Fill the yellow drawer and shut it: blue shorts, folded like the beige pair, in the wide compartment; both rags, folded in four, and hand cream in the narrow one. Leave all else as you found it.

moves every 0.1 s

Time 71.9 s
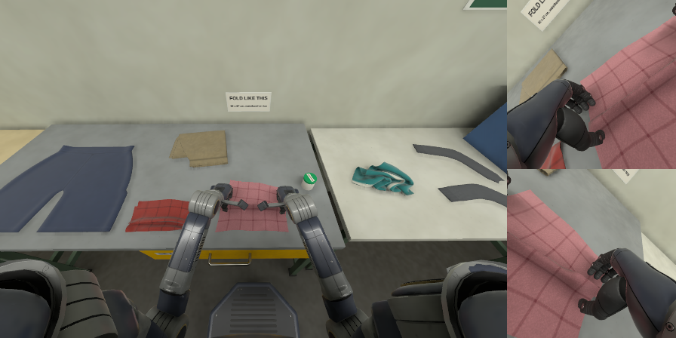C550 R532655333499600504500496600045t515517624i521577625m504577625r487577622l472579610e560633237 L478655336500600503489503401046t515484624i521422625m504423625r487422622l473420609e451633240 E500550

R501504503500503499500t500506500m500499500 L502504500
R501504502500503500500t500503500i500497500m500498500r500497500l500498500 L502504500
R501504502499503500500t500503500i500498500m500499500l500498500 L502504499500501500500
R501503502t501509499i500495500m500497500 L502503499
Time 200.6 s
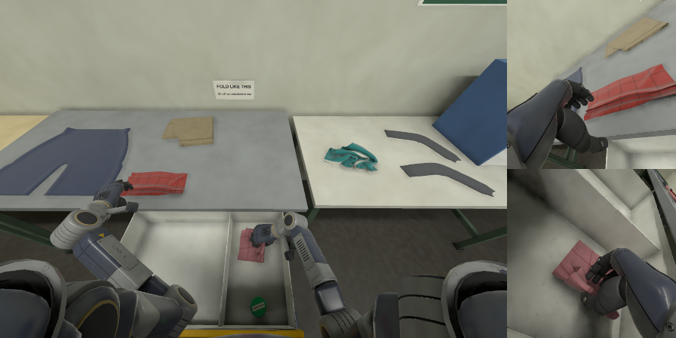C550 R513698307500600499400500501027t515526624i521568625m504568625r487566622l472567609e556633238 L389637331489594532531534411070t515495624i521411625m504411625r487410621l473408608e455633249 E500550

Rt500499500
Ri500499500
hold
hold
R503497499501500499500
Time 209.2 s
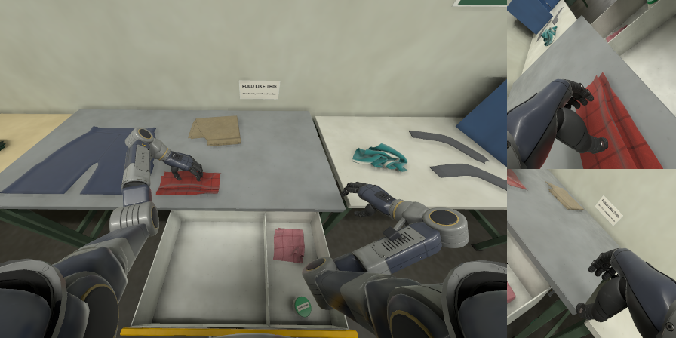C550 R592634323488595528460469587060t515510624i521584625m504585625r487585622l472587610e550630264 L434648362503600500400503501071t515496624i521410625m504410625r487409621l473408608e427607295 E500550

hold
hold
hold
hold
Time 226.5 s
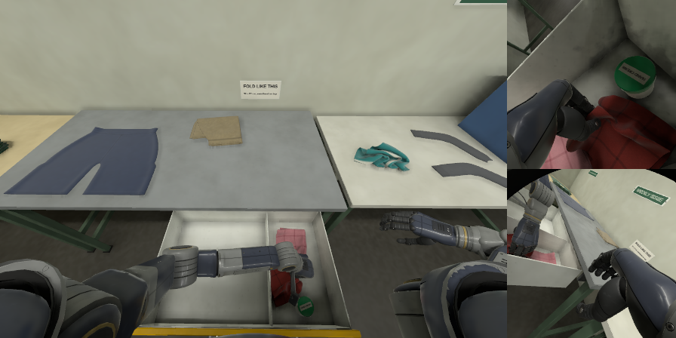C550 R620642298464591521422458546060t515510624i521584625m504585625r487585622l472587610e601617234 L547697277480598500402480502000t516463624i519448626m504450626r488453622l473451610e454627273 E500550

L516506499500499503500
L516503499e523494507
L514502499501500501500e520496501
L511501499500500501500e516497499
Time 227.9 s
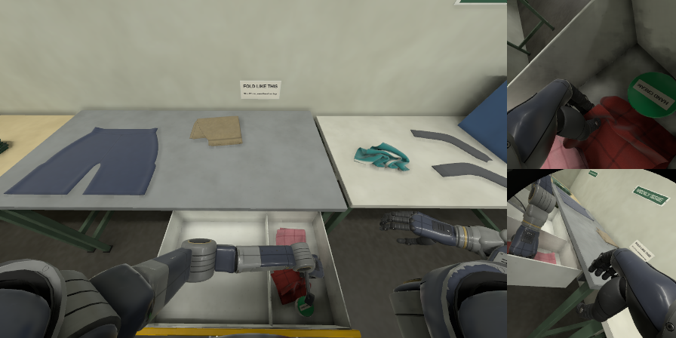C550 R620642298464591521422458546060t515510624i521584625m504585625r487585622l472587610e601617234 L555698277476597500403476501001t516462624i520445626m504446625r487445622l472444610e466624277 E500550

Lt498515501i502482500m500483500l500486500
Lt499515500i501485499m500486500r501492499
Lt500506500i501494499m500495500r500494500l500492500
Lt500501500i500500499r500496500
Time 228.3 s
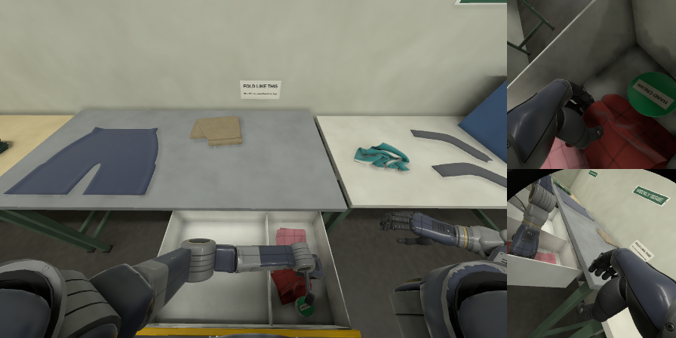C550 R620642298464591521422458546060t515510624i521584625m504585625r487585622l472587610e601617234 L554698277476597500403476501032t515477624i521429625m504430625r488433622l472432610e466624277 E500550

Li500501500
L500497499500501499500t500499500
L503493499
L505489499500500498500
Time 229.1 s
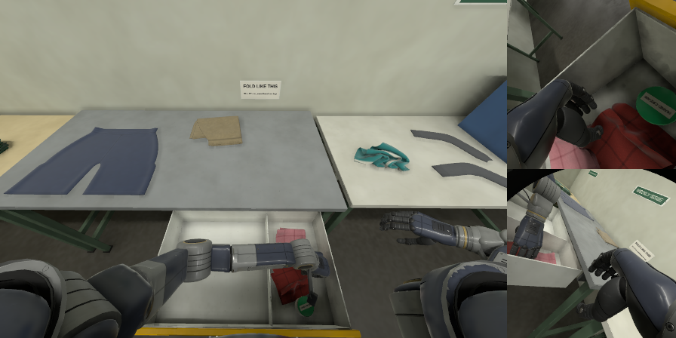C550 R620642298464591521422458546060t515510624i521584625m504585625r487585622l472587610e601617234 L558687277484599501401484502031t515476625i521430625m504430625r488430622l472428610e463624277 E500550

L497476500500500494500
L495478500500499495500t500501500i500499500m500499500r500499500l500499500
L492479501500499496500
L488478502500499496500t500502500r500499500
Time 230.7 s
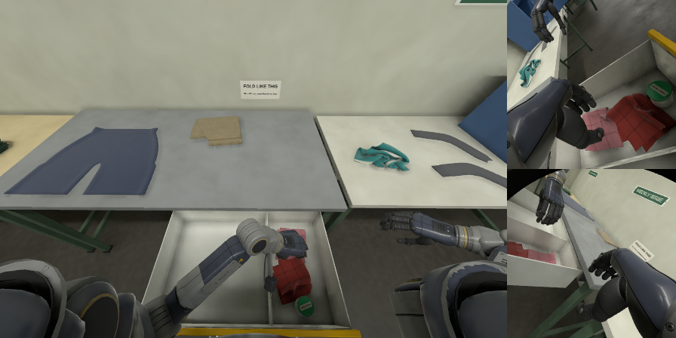C549 R620642298464591521422458546060t515510624i521584625m504585625r487585622l472587610e602617234 L534657287507600502401507489038t515480624i521427625m504427625r488426622l473424610e446633244 E500550

L480492508500497499500
L483493506500497499500
L487495505500498499500
L491497503500499499500
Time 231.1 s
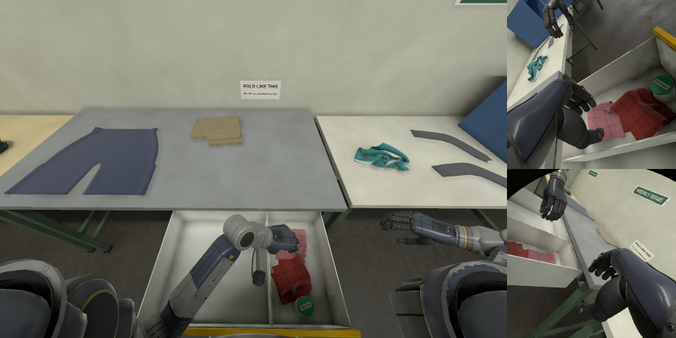C549 R620642298464591521422458546060t515510624i521584625m504585625r487585622l472587610e602617234 L528654290509600502402509485039t514480624i521426625m504426625r488426622l473423610e448633236 E500550

L495498501
hold
hold
hold
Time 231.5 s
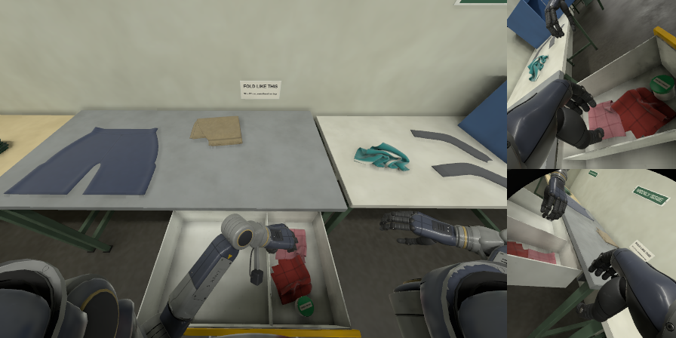C549 R620642298464591521422458546060t515510624i521584625m504585625r487585622l472587610e602617234 L527654290509600502402509485039t514480624i521426625m504426625r488426622l473423610e449633235 E500550

R495497506500503500500 L494495505501499500500t501502500i500499500m500499500r500499500l500499500
R489495514499506499500 L488490512502499500500t501503500i500497500m500497500r500497500l500497500
R483492522498508497500 L482485520503498500500t500503500
R478490526498510496500 L479482526504498501500t500504500i500497500m500497500r500496500l500497500
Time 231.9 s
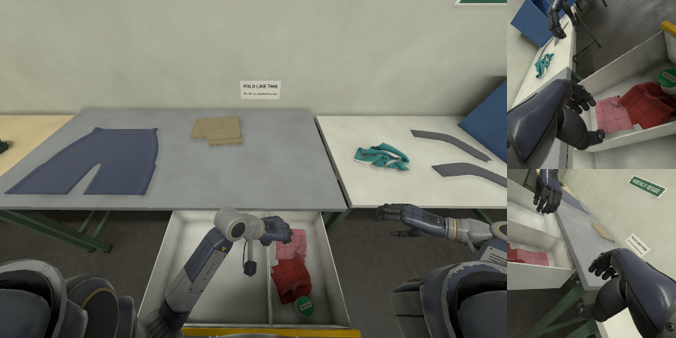C549 R616640304467592522425460553060t515509624i521584625m504585625r487585622l472587610e598620235 L523650295509599505402510483044t515482624i522424625m504424625r488423622l473421610e448633238 E500550

R476490527497511496500 L479481529504498501500m500498500
R475491525497512497500 L481482530504498501500t500503500i499497500m500497500r500497500l500497500
R475493520498512497500 L484484530504497500500t500502500
R474494515498512496500 L487487530504497500500t500503500i500496500m500497500r500497500l500497500e486495531
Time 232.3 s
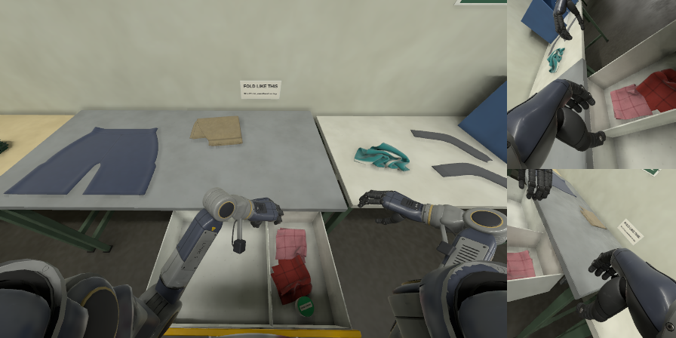C550 R605636316478595523435468569060t515509624i521584625m504585625r487585622l472587610e591624236 L515642310508599511403510480051t515486624i521420625m504420625r487420622l473418610e444633250 E500550

R473495510497510496500 L491489532504498501500e485493533
R472497506497508497500i500501500 L494492533504498501500t500503500m500497500r500497500l500498500e489492532
R471499502498502497500 L498494534504499500500i500499500m500498500e492491532
R470499499498495497500t500499500r501501500l501501500 L500495537504500500500t500502500i500498500m500498500l500498500
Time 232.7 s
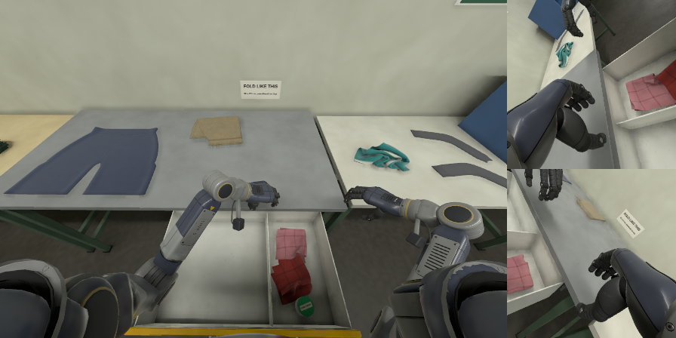C550 R593636319484597520438474575060t515509624i521585625m504585625r487585622l472587610e582629237 L513639326506598517403510479057t515489624i521418625m504417625r487417622l473415610e439629264 E500550

R468499498498491497500e496502500 L502496539504500500500
R466500498497490497500i500501500m500501500r500501500 L502496540504500500500t500502500m500499500r500499500
R466501497497491497500l500501499 L502496540504500500500t500501500i500499500m500499500
R466501497497491498500t500499500r500501500 L503497539504499500500t500502500i500499500m500498500r500498500l500499500
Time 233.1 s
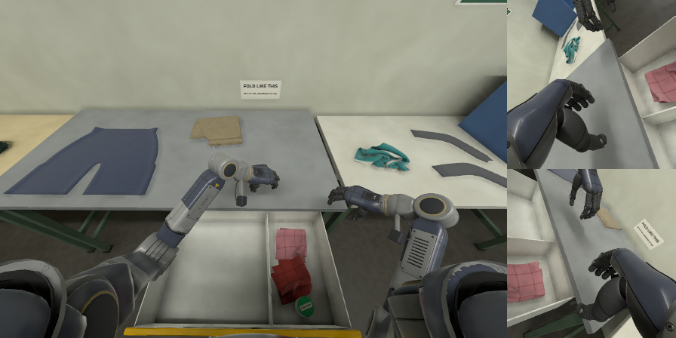C550 R579636318486598514428481566062t515509624i521585625m504585625r487586622l473588609e580629237 L515637344505597522403510479060t515490625i521416625m504416625r487416622l473413610e438623278 E500550

R467501496497491498500l500501500 L503498536504499500500t500501500i500499500
R470501496498491497500 L503498533504500500500t500501500i500499500l500499500
R473501495498490497500 L503499529504500500500i500499500
R476501494498489497500t500499500i500501500m500501500r500501500 L503500525504500500500t500501500i500499500r500499500l500499500
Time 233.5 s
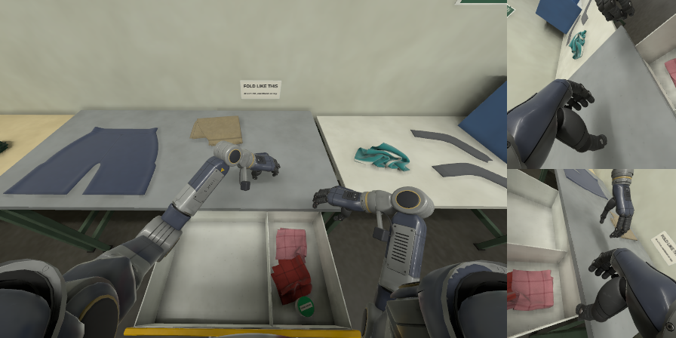C550 R567637316489599508418486556062t515508624i521585625m504586625r488586622l473589609e578630238 L516637358505596527403511479062t515491625i521415625m504415625r487415622l473412610e440617288 E500550

R478502492499487498500 L504500523503501500500
R479503490499486498500e504498501 L504501522503501500500i500499500m500499500
R479503488499486498500e503499500 L504501520
R481503486499487497500e499500500 L505502519502500501500t500501500r500499500
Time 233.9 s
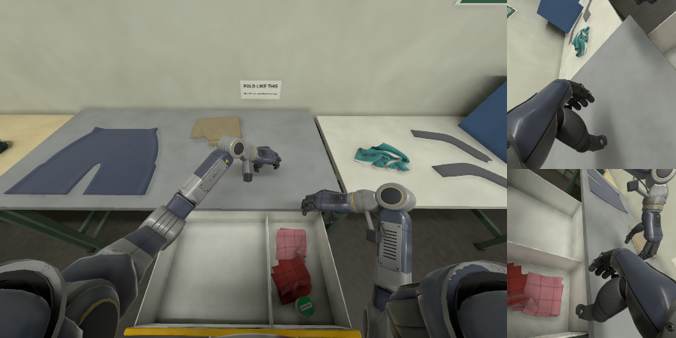C550 R558638312491600505408490538064t515508624i521586625m504586625r488587622l473589609e579630239 L518638368505595530402511481063t515492625i521414625m504414625r487414622l473411609e442613293 E500550

R481504483500487497500e496502499 L505503518502500501500
R482504482499486498500t500499500i500501500m500501500l500501500e495502498 L505503517503501500500i500499500m500499500l500499500
R483505480499486498500e498501497 L506504516503501500500
R485505480499486497500e502499494 L507504513t500501500r500499500
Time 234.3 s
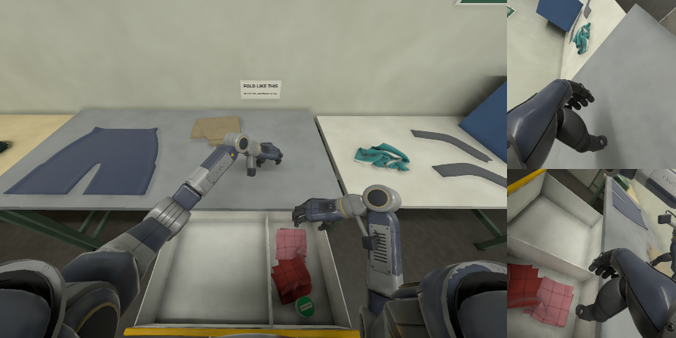C550 R551641304495600502402495518065t515507624i521587625m504587625r488587622l473589609e576630238 L521640376504594533402511482065t515493625i521413625m504413625r487413622l473411609e446609298 E500550

R488505480499488498500e505498493 L506505510502500501500
R490505481499489498500r500501500e507497492 L505504508
R492504484499491498500e509497493 L504504504502501500500
R494502488500494499500e508497495 L503502502
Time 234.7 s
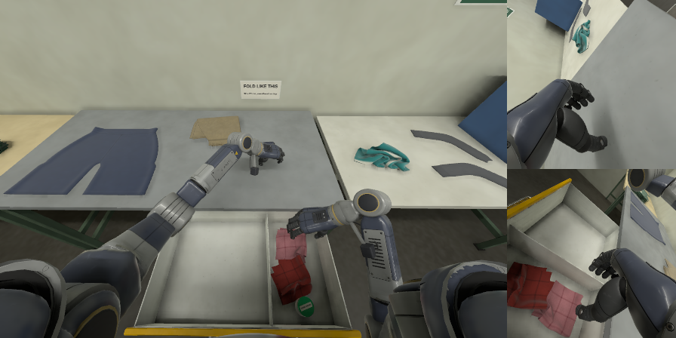C550 R547643298498600501400498504065t515507624i521587625m504587625r488588622l473589609e578630235 L524642379504594535402510483065t515493625i521413625m504413625r487412622l473411609e449607300 E500550

R497501493500497500500
hold
L499499499
hold
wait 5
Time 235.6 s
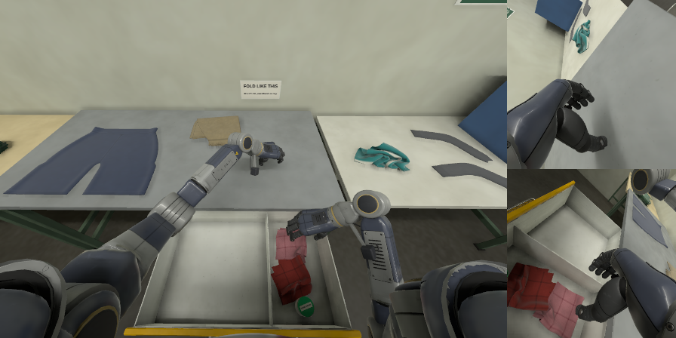C550 R546643296498600501400498502065t515507624i521587625m504587625r488588622l473589609e579629234 L524642380504594535402510483065t515493625i521413625m504413625r487412622l473411609e449607300 E500550

B500502500
B500507500
R499500498 B500516500
B500525500
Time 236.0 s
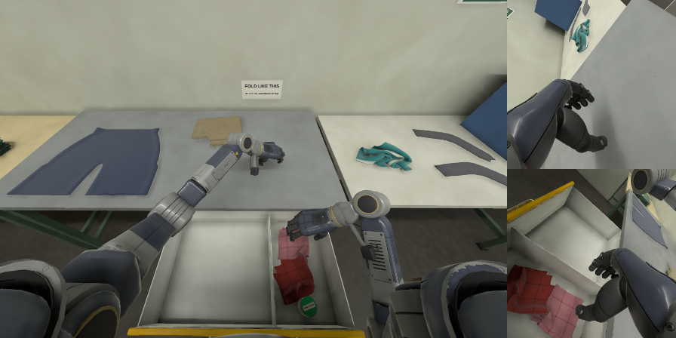C550 R546643296497600500400497502065t515507624i521587625m504587625r488588622l473589609e579629234 L523642380504594535402510483065t515493625i521413625m504413625r487412622l473411609e449607300 E500550

B500533499
B500540499
R498500499 B500547499
B501553500
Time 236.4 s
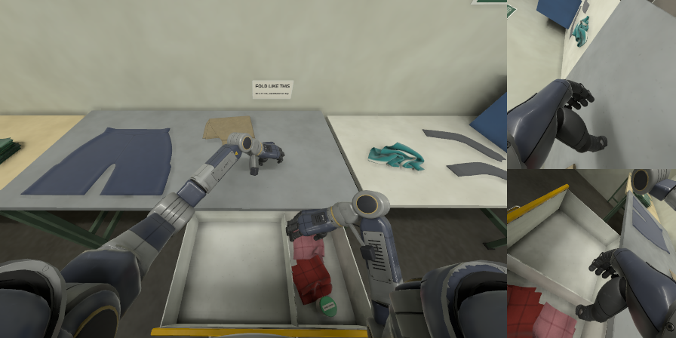C550 R546643296498600501400498501065t515507624i521587625m504587625r488588622l473589609e581629234 L523642380504594535402510483065t515493625i521413625m504413625r487412622l473411609e451607300 E500550

B501558499
B500562499
B500566499
B500568500
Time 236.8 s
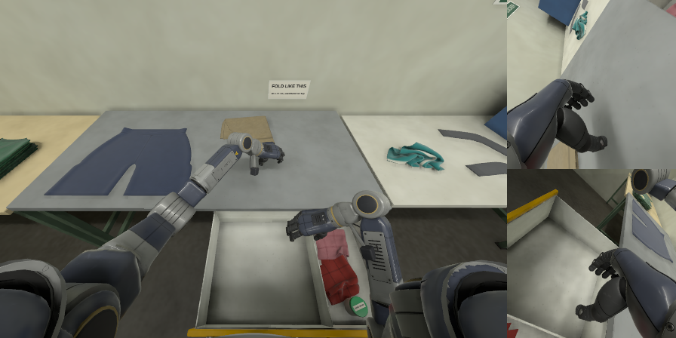C550 R546643296498600500400498502065t515507624i521587625m504587625r488588622l473589609e579629233 L524642380504594535402510483065t515493625i521413625m504413625r487412622l473411609e448607300 E500550

B500570499
B500570499
B501570499
B501568499
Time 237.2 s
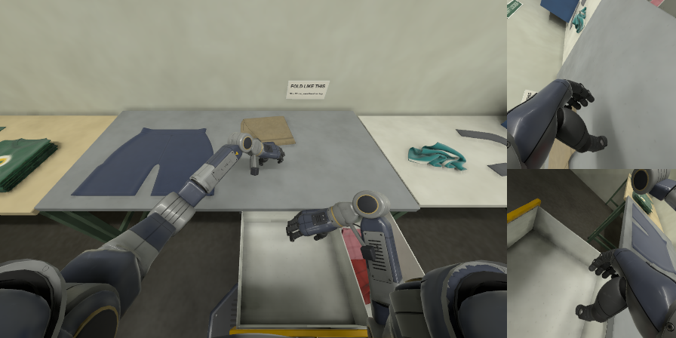C550 R546643296498600501400498502065t515507624i521587625m504587625r488588622l473589609e583629234 L524642380504594535402510483065t515493625i521413625m504413625r487412622l473411609e453607300 E500550

B500566499
B500562499
B500557499
B500552500
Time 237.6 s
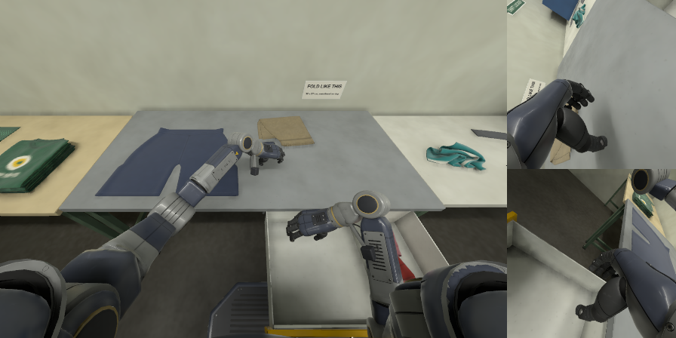C550 R547643296498600501400498502065t515507624i521587625m504587625r488588622l473589609e583629234 L524642380504594535402511483065t515493625i521413625m504413625r487412622l473411609e453607300 E500550

B500546500
B501539499
B501531499
B500524500
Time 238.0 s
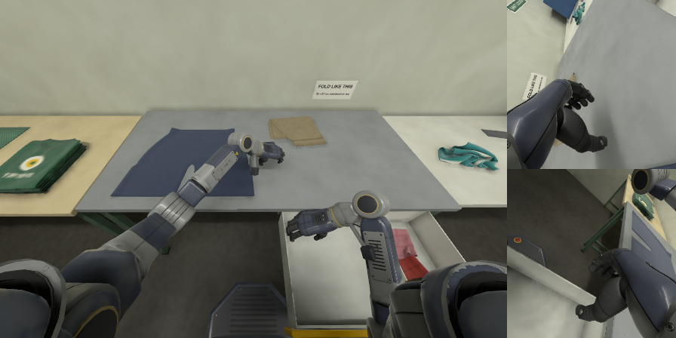C550 R547643296498600501400498502065t515507624i521587625m504587625r488588622l473589609e580629234 L524642380504594535402511483065t515493625i521413625m504413625r487412622l473411609e450607300 E500550

B500516500
hold
B503504500
B511508500
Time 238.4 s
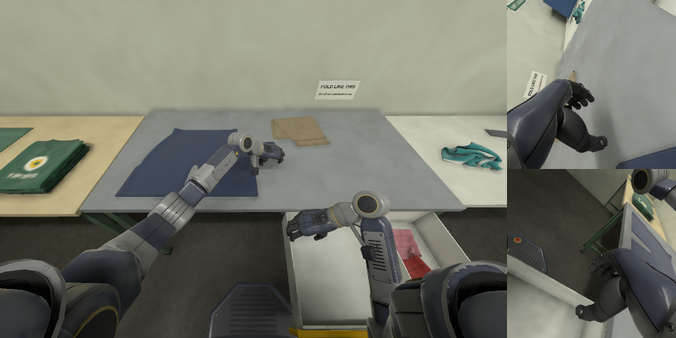C549 R546643297498600501400498502065t515507624i521587625m504587625r488588622l473589609e579629234 L524642380504594535402510483065t515493625i521413625m504413625r487412622l473411609e449607301 E500550

B521515500
B531521500
B539527500
B545532500
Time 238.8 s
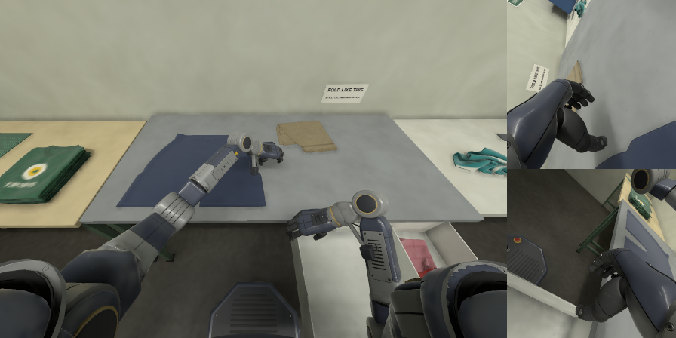C549 R546643297498600501400498502065t515507624i521587625m504587625r488588622l473589609e581629232 L523642380504594535402510483065t515493625i521413625m504413625r487412622l473411609e450607298 E500550

B549535501
B551537501
B553538500
B552537500
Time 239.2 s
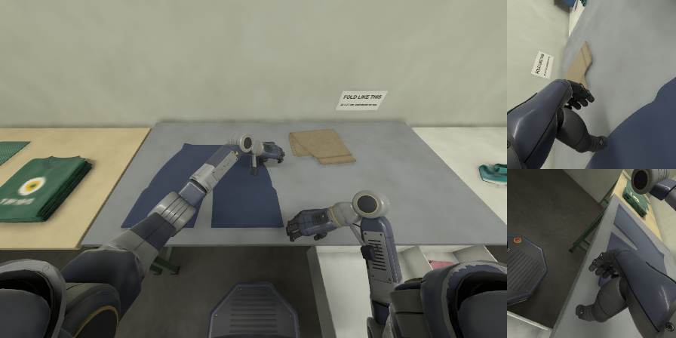C550 R546643296498600501400498502065t515507624i521587625m504587625r488588622l473589609e581629231 L524642380504594535402510483065t515493625i521413625m504413625r487412622l473411609e451607297 E500550

B550535500
B545532500
B539528500
B531523500
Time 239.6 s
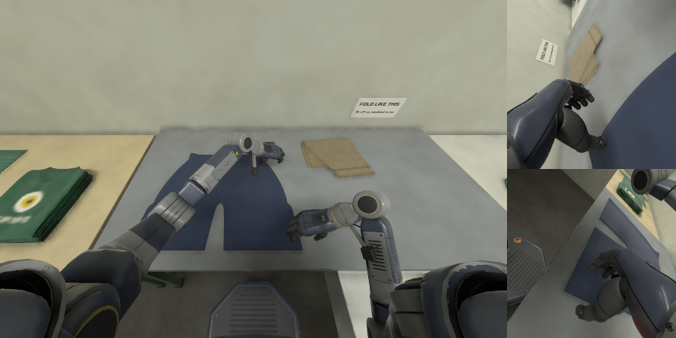C550 R547643295498600500400498502065t515507624i521587625m504587625r488588622l473589609e581629230 L524642379504594535402511483065t515493625i521413625m504413625r487412622l473411609e451607297 E500550

B523517500
B514510500
hold
hold
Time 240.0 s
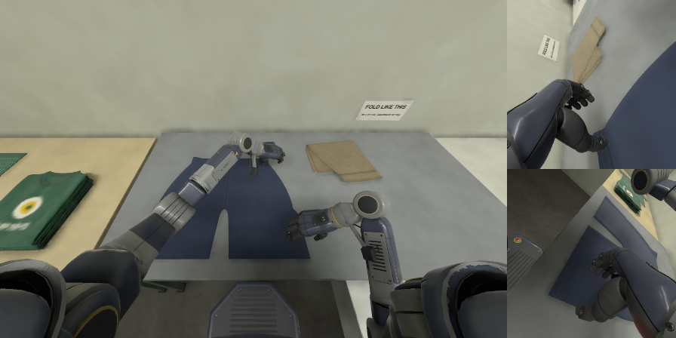C550 R547643295498600500400498502065t515507624i521587625m504587625r488588622l473589609e580629232 L524642379504594535402511483065t515493625i521413625m504413625r487412622l473411609e450607299 E500550

hold
hold
hold
hold
